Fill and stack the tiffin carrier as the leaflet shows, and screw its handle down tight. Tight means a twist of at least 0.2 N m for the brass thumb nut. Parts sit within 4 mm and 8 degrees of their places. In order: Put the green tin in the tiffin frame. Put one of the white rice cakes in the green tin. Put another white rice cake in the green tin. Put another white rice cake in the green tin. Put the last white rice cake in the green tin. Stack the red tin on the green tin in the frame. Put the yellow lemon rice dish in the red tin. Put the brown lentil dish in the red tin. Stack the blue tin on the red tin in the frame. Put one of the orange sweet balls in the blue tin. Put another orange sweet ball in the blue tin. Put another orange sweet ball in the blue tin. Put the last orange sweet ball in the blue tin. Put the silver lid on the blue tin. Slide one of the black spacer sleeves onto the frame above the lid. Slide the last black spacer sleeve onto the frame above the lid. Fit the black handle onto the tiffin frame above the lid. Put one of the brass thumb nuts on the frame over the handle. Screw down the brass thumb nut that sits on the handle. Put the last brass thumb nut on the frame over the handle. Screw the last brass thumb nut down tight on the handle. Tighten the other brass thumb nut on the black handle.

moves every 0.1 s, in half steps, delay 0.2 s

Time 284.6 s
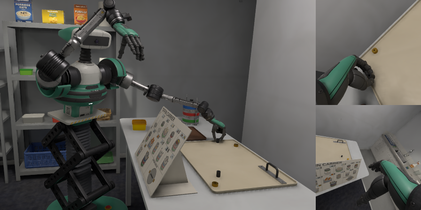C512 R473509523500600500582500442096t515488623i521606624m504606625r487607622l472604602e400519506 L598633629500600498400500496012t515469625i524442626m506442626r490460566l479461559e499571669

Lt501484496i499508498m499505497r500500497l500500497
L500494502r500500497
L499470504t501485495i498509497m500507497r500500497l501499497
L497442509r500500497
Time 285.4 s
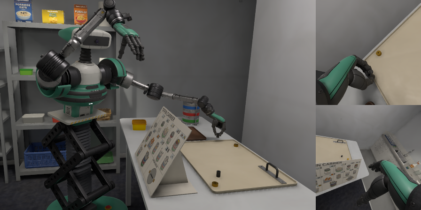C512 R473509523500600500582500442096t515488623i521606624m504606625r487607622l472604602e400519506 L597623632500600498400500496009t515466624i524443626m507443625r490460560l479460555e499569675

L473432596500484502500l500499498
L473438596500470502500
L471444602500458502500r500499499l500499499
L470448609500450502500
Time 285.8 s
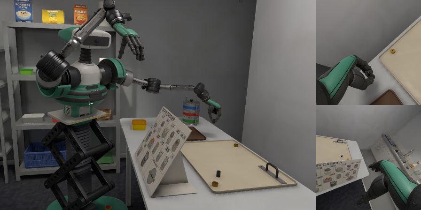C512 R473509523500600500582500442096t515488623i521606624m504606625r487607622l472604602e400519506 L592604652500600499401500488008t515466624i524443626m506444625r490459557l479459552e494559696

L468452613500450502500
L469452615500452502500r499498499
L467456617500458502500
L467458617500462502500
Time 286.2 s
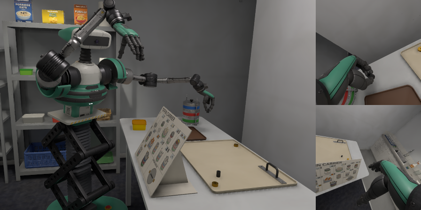C512 R473509523500600500582500442096t515488623i521606624m504606625r487607622l472604602e400519506 L587594672500600499409500459008t515466624i524443626m506444625r490458556l478459551e489553705

L467460619500462502500
L467460617500462500500
L467460617500462500500
L467462617500460502500
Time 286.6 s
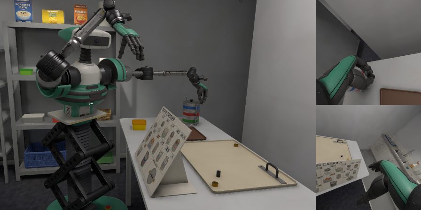C512 R473509523500600500582500443096t515488623i521606624m504606625r487607622l472604602e400519506 L580586697500600499425499434008t515466624i524443626m506444625r490457556l478458551e482542714

L467464617500454502500
L467466615500450502500
L470468609502448500500
L472472602502452500500t500482494i498512495
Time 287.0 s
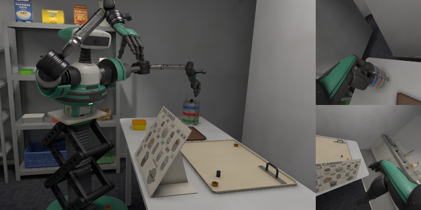C512 R473509523500600500582500442096t515488623i521606624m504606625r487607622l472604602e400519506 L574578722500600498449498414008t515466624i524443626m506444625r490457556l478458551e476533719

L474478598500470502500
L473482592
L475488581
L481496566
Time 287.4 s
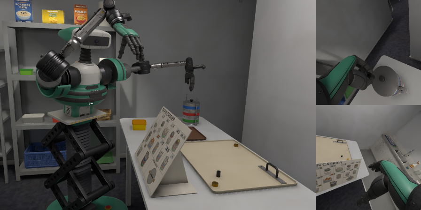C512 R473509523500600500582500442096t515488623i521606624m504606625r487607622l472604602e400519506 L567572747500600498479498402008t515466624i524444625m506444625r490457556l478458551e476532719

L489512542
L495522519502500500500
L499516506
hold
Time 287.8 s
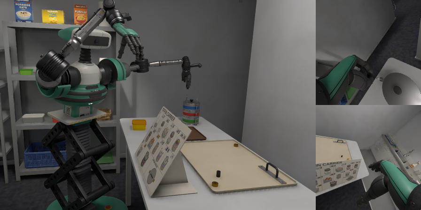C512 R473509523500600500582500443096t515488623i521606624m504606625r487607622l472604602e400519506 L564572759499600498479498402008t515467624i524444625m506444625r490457556l478458551e474530720

hold
hold
hold
L498518498
L495534497
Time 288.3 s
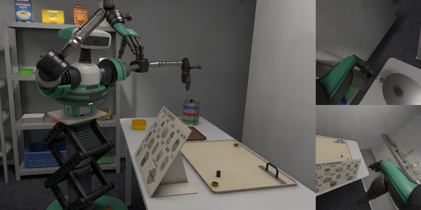C512 R473509523500600500582500442096t515488623i521606624m504606625r487607622l472604602e400519506 L564574760500600499479499402008t515467624i524444625m506444625r490457556l478458551e473530720

L496534499
L498524500
L500518500
L500514498
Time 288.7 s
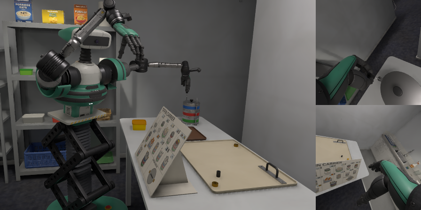C512 R473509523500600500582500442096t515488623i521606624m504606625r487607622l472604602e400519506 L563580760500600499479499402008t515467624i524444625m506444625r490457556l478458551e472529721

L500512500
L500508500
hold
L498502500
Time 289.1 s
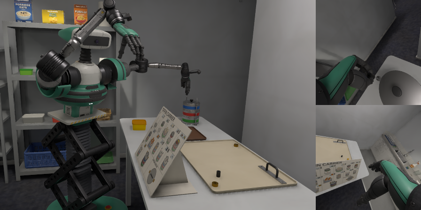C512 R473509523500600500582500442096t515488623i521606624m504606625r487607622l472604602e400519506 L563583759500600499479499402008t515467624i524444625m506444625r490457556l478458551e473530721

L498500500
hold
L500502500
L500518500
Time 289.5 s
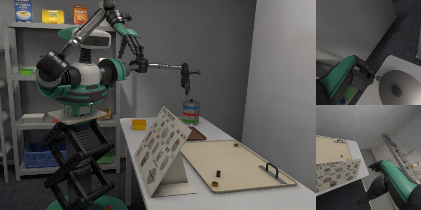C512 R473509523500600500582500442096t515488623i521606624m504606625r487607622l472604602e400519506 L563584759500600499479499402008t515467624i524444625m506444625r490457556l478458551e473530721

L500534500
L500538500
L498532500
L500524498
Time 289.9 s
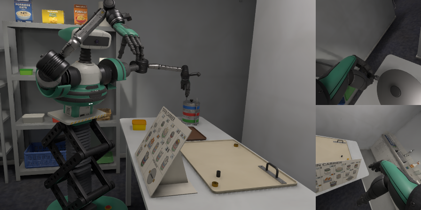C512 R473509523500600500582500442096t515488623i521606624m504606625r487607622l472604602e400519506 L563588760500600499479499402008t515467624i524444625m506444625r490457556l478458551e473530721

L500516500t501485495i498508497m500506497
Lt500495499i499503499m500502499
Lt500501500i500499500m500499500
Lt500501500i500499500m500499500
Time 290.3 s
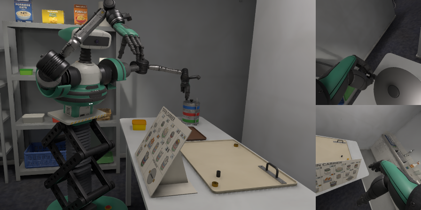C512 R473509523500600500582500442096t515488623i521606624m504606625r487607622l472604602e400519506 L563593759500600499479499402008t515467624i524444625m506444625r490457556l478458551e473532720

Lt500501500i500498500m500498500
Lt500502500i500498500m500498500
Lt500505500i500493500m500493500r500501501l500501501
Lt500506500i500491500m500491500r500501502
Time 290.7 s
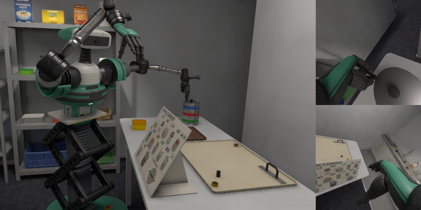C512 R473509523500600500582500442096t515488623i521606624m504606625r487607622l472604602e400519506 L563593759500600499479499402014t515469625i524441626m506441625r490457556l478458551e473532720

Lt500503500m500494500r500502506l501502505
Li499497500r500501504l501501504
L500494498r500501507l501502504
L500474498l500500504
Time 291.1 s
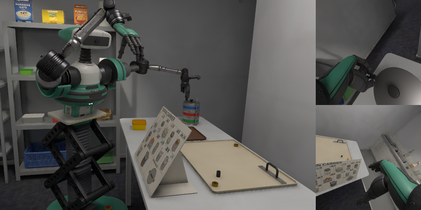C512 R473509523500600500582500442096t515488623i521606624m504606625r487607622l472604602e400519506 L563593759500600499479499402026t514474625i524433626m506433625r490459560l478460554e473532720

L500452500r500501503
L498442500r500500502l500500502
L498446500
L500456500
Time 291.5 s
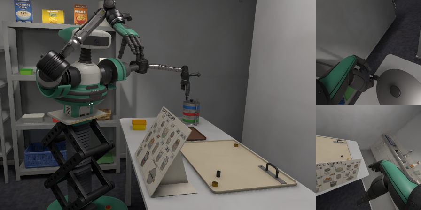C512 R473509523500600500582500442096t515488623i521606624m504606625r487607622l472604602e400519506 L563585759500600499479499402026t514474625i523433625m506433625r490460565l478461559e473530721

L500468500
L500484500
hold
hold
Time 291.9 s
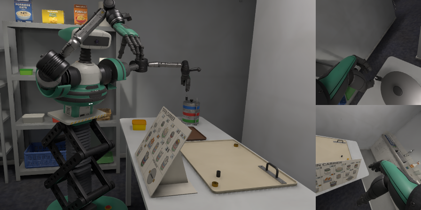C512 R473509523500600500582500442096t515488623i521606624m504606625r487607622l472604602e400519506 L563578759500600499479499402026t514474625i523433625m506433625r490460566l478461559e472529721

hold
B505497494
L500498500 B513492484
B522486473
B529481465
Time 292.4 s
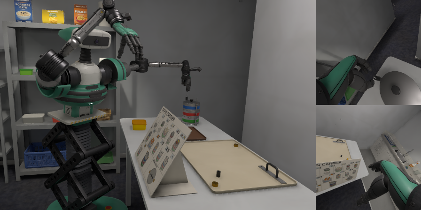C512 R471508520500600499581500441096t515488623i521606624m504606625r487607622l472604602e398519503 L567578754500600498477498403026t514474625i523433625m506433625r490460566l478461559e476529716

L502496489 B533478459
B534477457
B533478459
B528482465
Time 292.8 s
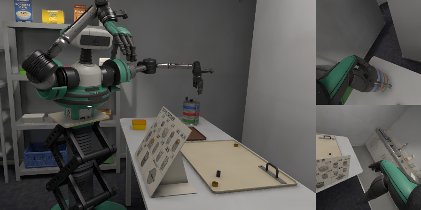C512 R467510498499600500574501433096t515488623i521606624m504606625r487607622l472604602e393519492 L585578722499600499467499406026t514474625i523433625m506433625r490460566l478461559e488529698

B521486473
B513492484
hold
hold
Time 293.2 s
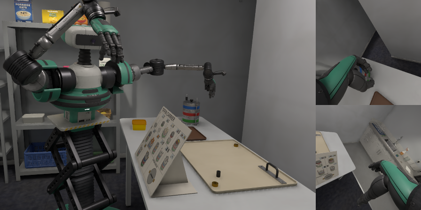C512 R459510478500600501568501426096t515488623i521606624m504606625r487607622l472604602e384519479 L597578691499600499458499409026t514474625i523433625m506433625r490460566l478461559e500529674

hold
hold
hold
hold
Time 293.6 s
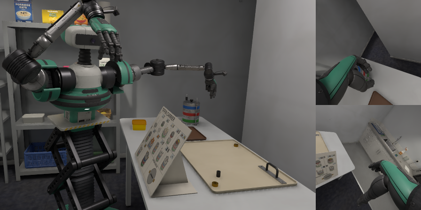C512 R459509480500600500567500426096t515488623i521606624m504606625r487607622l472604602e383519478 L598578691499600499458499409026t514474625i523433625m506433625r490460566l478461559e501529672

hold
hold
hold
hold
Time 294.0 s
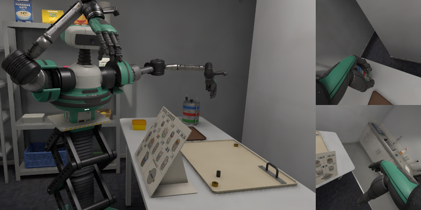C512 R459509479500600500567500426096t515488623i521606624m504606625r487607622l472604602e383519478 L598578690499600499458499409026t514474625i523433625m506433625r490460566l478461559e501529672

L496486474
L493478446
L488484419
L485500401
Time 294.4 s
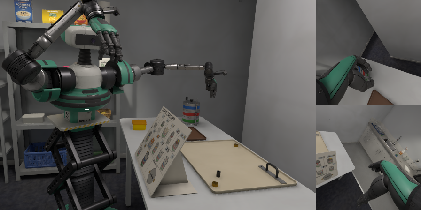C512 R459509479500600500567500426096t515488623i521606624m504606625r487607622l472604602e383519478 L597576687500600499458499409026t514474625i523433625m506433625r490460566l478461559e501529672

L485510397
L488514403500504500500t501502500i500498500m500497500
L489516411500526500500t501503500i500497500
L488516415498548502500
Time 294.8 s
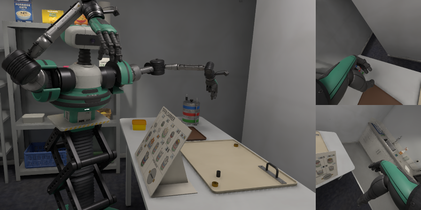C512 R459509479500600500567500426096t515488623i521606624m504606625r487607622l472604602e383519478 L594576666500600499458499409026t514474625i523433625m506433625r490460566l478461559e501529671

L485518413498560502500t500501500
L484520405498564500500
L484524395498564500500
L485526387498564500500
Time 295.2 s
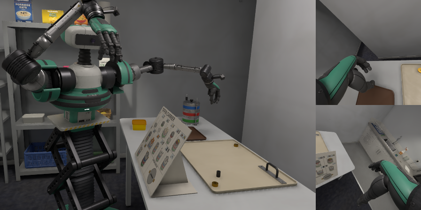C512 R459509479500600500567500426096t515488623i521606624m504606625r487607622l472604602e384519478 L591580648499600500429499429032t515477625i523430626m506430625r490460566l478461559e499527673

L484528381500560500500
L483530377500556500500
L483532377498552500500
L483532377498550500500
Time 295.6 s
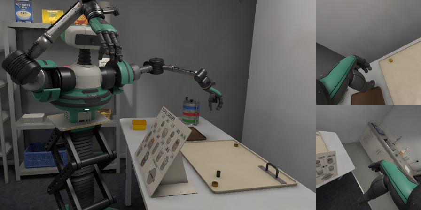C512 R459509479500600500567500426096t515488623i521606624m504606625r487607622l472604602e383519478 L588585623499600500405499467032t515477625i523430626m506430625r490460566l478461559e500527673

L482532379498546498500
L484532379498546498500
L484534379498548500500
L484534379498552500500
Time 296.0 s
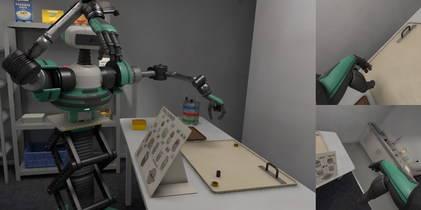C512 R459509479500600500567500426096t515488623i521606624m504606625r487607622l472604602e383519478 L584592597500600500400500503032t515477625i523430626m506430625r490460566l478461559e506537668

L484534379498556498500
L484534381498558498500
L483534387500562500500
L484534395500564500500e517540434
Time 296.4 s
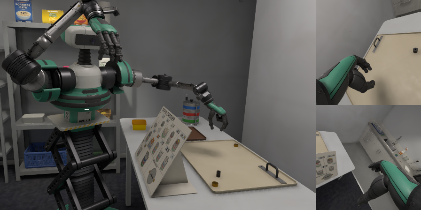C512 R459509479500600500567500426096t515488623i521606624m504606625r487607622l472604602e383519478 L580599571499600499409500541032t515477625i523430626m506430625r490460566l478461559e512551657

L488532405498564498500
L489530411498558498500
L487534409498536500500
L486536405
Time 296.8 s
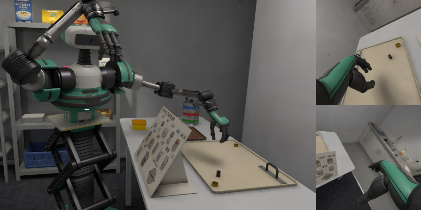C512 R459509479500600500567500426096t515488623i521606624m504606625r487607622l472604602e383519478 L577606549500600499437500578032t515477625i523430626m506430625r490460566l478461559e516561642

L486540407
L487542413
L490544429
L493544448
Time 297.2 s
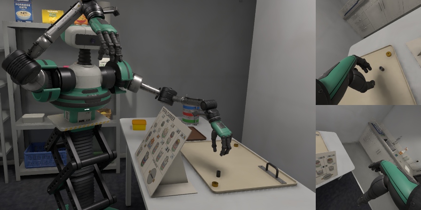C512 R459509479500600500567500426096t515488623i521606624m504606625r487607622l472604602e383519478 L573615526499600499446500584032t515477625i523430626m506430625r490460566l478461559e517569620

L497540472
L500534490
L500522500
hold
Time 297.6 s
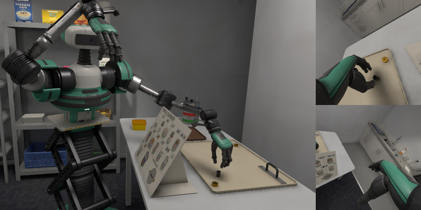C512 R459509479500600500567500426096t515488623i521606624m504606625r487607622l472604602e383519478 L572623519499600499446500584032t515477625i523430626m506430625r490460566l478461559e515571612

hold
hold
L500516502
L502532502t500496500i500503500m500503500
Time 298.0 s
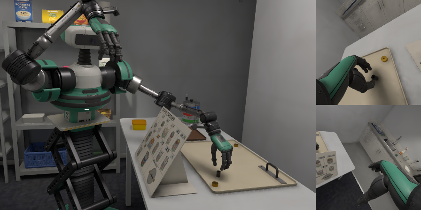C512 R459509479500600500567500426096t515488623i521606624m504606625r487607622l472604602e383519478 L572625519499600499446501584032t515477625i523430626m506430625r490460566l478461559e515572611

L500536502t500494500i500505500m500505500
L500526500t500494500i500505500m500505500
L500516500t500495500i500506500m500505500
L500508500t500496500i500506500m500505500
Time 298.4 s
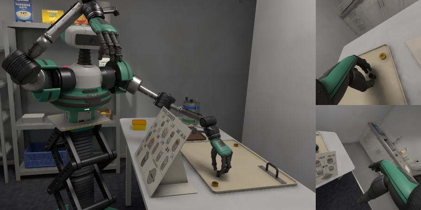C512 R459509479500600500567500426096t515488623i521606624m504606625r487607622l472604602e383519478 L572631519499600499446501584024t515472625i523433626m506434625r490460566l478461559e514574611

L500504502t500495500i500506500m500505500
Lt500495500i500506500m500505500
Lt499500500i500501500m500505500
Lt500500499m500505500
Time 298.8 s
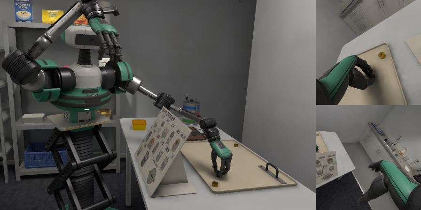C512 R459509479500600500567500426096t515488623i521606624m504606625r487607622l472604602e383519478 L572633519499600499446501584013t515468625i524440626m506440625r490460566l478461559e513574610

L500500500t500492498i499505499m500502499
Lt501484495i499508497m500504497r500500497l501499498
Lt502482495i499509497m500504497
Lm500505497r500500497l501499497
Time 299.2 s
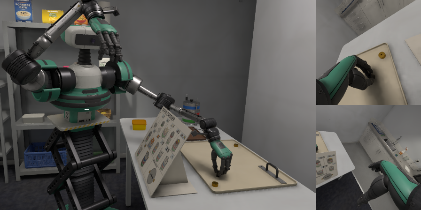C512 R459509479500600500567500426096t515488623i521606624m504606625r487607622l472604602e383519478 L572633519499600498446501584011t515467625i524441626m506443626r490460566l478461559e513574610

Lm500506497r500500497
Li498509497r500500497l500500498
L500500498t501485495r500500497l500500498
Li498510497m500507497r500500497l500500498
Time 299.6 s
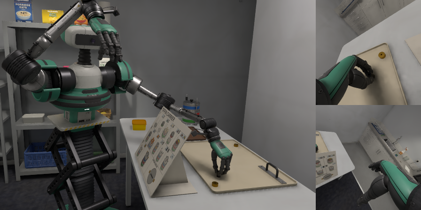C512 R459509479500600500567500426096t515488623i521606624m504606625r487607622l472604602e383519478 L572633519499600499446501584008t516465624i525441626m506442625r490460562l479460556e513574610

Lt501484495l500499498
Lr500499497l500499498
L499486506t501483494i497510496l500499498
L499460516l500499498
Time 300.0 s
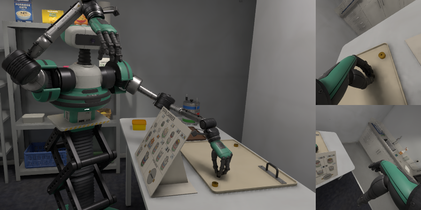C512 R459509479500600500567500426096t515488623i521606624m504606625r487607622l472604602e383519478 L572633519499600499446501584008t516465624i525442626m507442625r490460559l478459553e513574610

L501442540m499508496r500499499e516480556
L500440573t502481493i497511496e516474584
L500446599t502480493i497512496m499509496r500499499
L502450607r499499499
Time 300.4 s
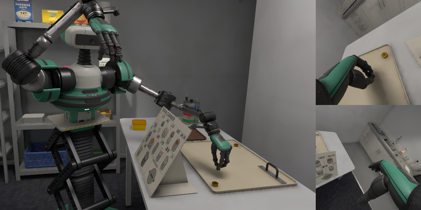C512 R459509479500600500567500426096t515488623i521606624m504606625r487607622l472604602e383519478 L572624525500600498446501584008t516465624i524442626m506442625r490458557l478458551e515572616

L501458603500496502500
L501464593500486502500
L500468585500470502500
L502470583500454502500
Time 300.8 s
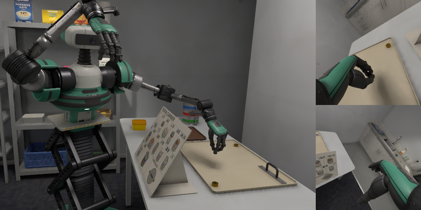C512 R459509479500600500567500426096t515488623i521606624m504606625r487607622l472604602e383519478 L573614549500600498442501581008t516465624i524442626m505443625r489457556l478458551e515564642

L502470587500444500500
L501470593500440500500
L500468599500438502500
L502466607500438502500
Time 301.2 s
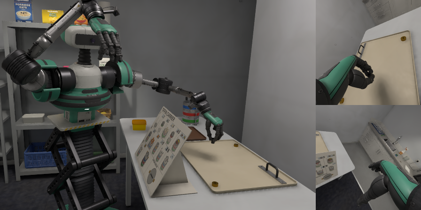C512 R459509479500600500567500426096t515488623i521606624m504606625r487607622l472604602e383519478 L573608568500600498416501554008t516465624i524441626m505443625r489457556l478458551e512553657

L501466613502440502500
L502464619502442502500
L502464623500442502500
L501464628500444502500e455422534
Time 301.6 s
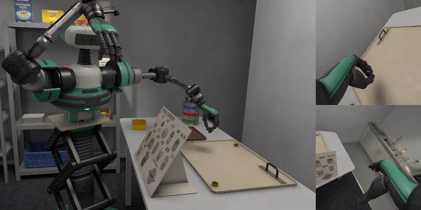C512 R459509479500600500567500426096t515488623i521606624m504606625r487607622l472604602e383519478 L574601591500600498401500512008t516465624i524441626m505443625r489457556l478458551e506536668

L501464628502448502500
L503464625502452500500
L503464625502452500500
L501466628500452502500
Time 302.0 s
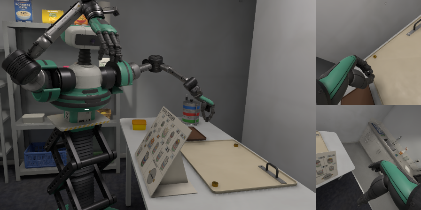C512 R459509479500600500567500426096t515488623i521606624m504606625r487607622l472604602e383519478 L574594615500600498402500478008t516465624i524441626m505443625r489457556l478458551e498523673

L501466628500450502500
L503464625500448502500t501481493i497513495
L502466623500446502500
L502468621502442500500
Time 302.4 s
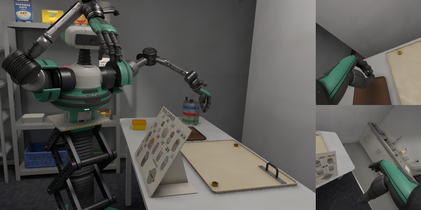C512 R459509479500600500567500426096t515488623i521606624m504606625r487607622l472604602e384519478 L575587642500600498417500445008t516465624i524441626m505443625r489457556l478458551e488513677

L501470617502440500500
L500472611500440502500
L501474603500440502500
L502476595502440500500
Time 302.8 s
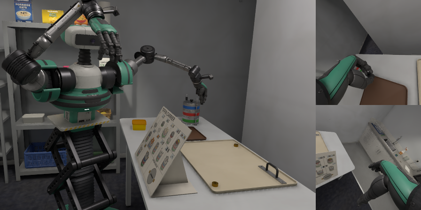C512 R459509479500600500567500426096t515488623i521606624m504606625r487607622l472604602e383519478 L576581667500600499448499415008t516465624i523441626m505443625r489457556l478458551e485510678

L502480587502440500500
L501482581502442500500
L502482583502454502500
L501480593
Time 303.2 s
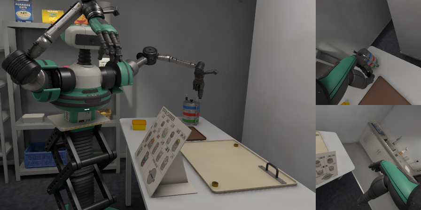C512 R459509479500600500567500426096t515488623i521606624m504606625r487607622l472604602e383519478 L576576688501600499490499401008t516465624i523441626m505443625r489457556l478458551e488511676

L500480599500494500500
L501482601t500481493m500507497
L502486595
L501494581
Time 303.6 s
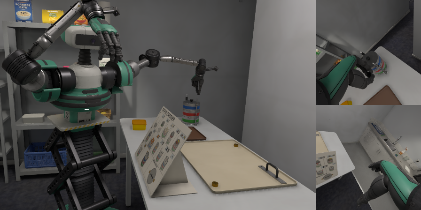C512 R459509479500600500567500426096t515488623i521606624m504606625r487607622l472604602e384519478 L577572708500600499506499400008t516465624i523441626m505443625r489457556l478458551e492515675

L502506559
L502518534
L502518514
L501510504
